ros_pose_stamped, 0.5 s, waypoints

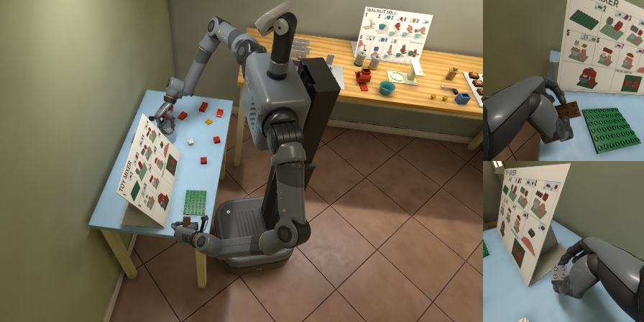R 448 -309 95, -19 53 -83, 96 28 -5, 16, tips 16 22 123, 25 64 124, 6 45 64, -13 42 57. L 407 203 46, -17 -73 -67, -99 10 14, 14, tips 18 -25 108, 26 -66 110, 6 -45 64, -14 -43 57. Base. Camera 399 868 1328, -18 -59 -79, -98 20 7
right_pose: {position: {x: 0.4476, y: -0.3090, z: 0.0945}, orientation: {x: -0.579, y: -0.760, z: -0.159, w: 0.249}}
right_gripper: {position: 0.0161}
right_thumb: {thumb_x: 0.0164, thumb_y: 0.0221, thumb_z: 0.1233}
right_index: {index_x: 0.0251, index_y: 0.0644, index_z: 0.1245}
right_middle: {middle_x: 0.0056, middle_y: 0.0451, middle_z: 0.0635}
right_ring: {ring_x: -0.0135, ring_y: 0.0419, ring_z: 0.0567}
left_pose: {position: {x: 0.4069, y: 0.2026, z: 0.0462}, orientation: {x: 0.632, y: -0.659, z: 0.224, w: 0.341}}
left_gripper: {position: 0.0140}
left_thumb: {thumb_x: 0.0177, thumb_y: -0.0248, thumb_z: 0.1077}
left_index: {index_x: 0.0257, index_y: -0.0660, index_z: 0.1105}
left_middle: {middle_x: 0.0056, middle_y: -0.0445, middle_z: 0.0642}
left_ring: {ring_x: -0.0135, ring_y: -0.0427, ring_z: 0.0572}
base: {forward: 0.0000, left: 0.0000, turn_left: 0.000}

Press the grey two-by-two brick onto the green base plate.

right_pose: {position: {x: 0.3614, y: -0.2319, z: 0.1081}, orientation: {x: -0.497, y: -0.819, z: -0.127, w: 0.257}}
right_gripper: {position: 0.0006}
right_thumb: {thumb_x: 0.0193, thumb_y: 0.0374, thumb_z: 0.1201}
right_index: {index_x: 0.0241, index_y: 0.0493, index_z: 0.1194}
right_middle: {middle_x: 0.0056, middle_y: 0.0447, middle_z: 0.0635}
right_ring: {ring_x: -0.0132, ring_y: 0.0412, ring_z: 0.0571}
left_pose: {position: {x: 0.4070, y: 0.2028, z: 0.0462}, orientation: {x: 0.632, y: -0.659, z: 0.224, w: 0.341}}
left_gripper: {position: 0.0002}
left_thumb: {thumb_x: 0.0183, thumb_y: -0.0268, thumb_z: 0.1059}
left_index: {index_x: 0.0246, index_y: -0.0589, index_z: 0.1075}
left_middle: {middle_x: 0.0056, middle_y: -0.0445, middle_z: 0.0643}
left_ring: {ring_x: -0.0135, ring_y: -0.0430, ring_z: 0.0565}
